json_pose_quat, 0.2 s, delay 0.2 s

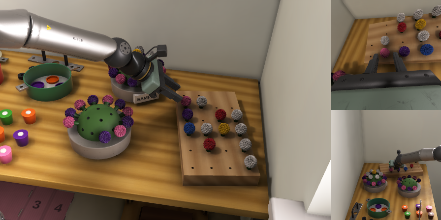R 658 -239 106, 28 -70 -66, -96 -24 -15, 38. Camera -218 -307 736, 78 9 -62, 14 -99 4
{"arm": {"position": [0.658, -0.239, 0.106], "rotation": [0.195, 0.698, -0.584, 0.365], "gripper": 0.038}}

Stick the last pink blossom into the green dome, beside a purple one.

{"arm": {"position": [0.670, -0.245, 0.103], "rotation": [0.272, 0.719, -0.521, 0.372]}}
